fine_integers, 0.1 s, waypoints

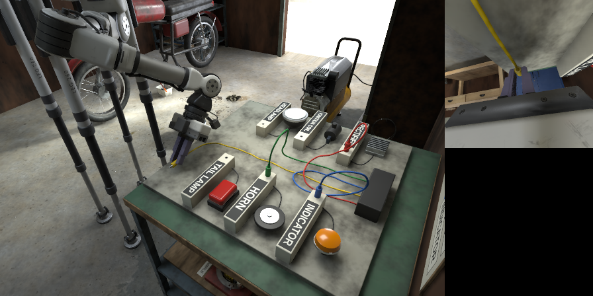R 659 -173 50, -3 -67 -74, 100 -4 0, 12. Base. Camera 1157 -576 558, -50 61 -61, 80 60 -6
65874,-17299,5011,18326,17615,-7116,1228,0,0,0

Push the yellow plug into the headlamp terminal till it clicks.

67413,-14404,10978,21650,17386,-5552,27,-11,51,-2
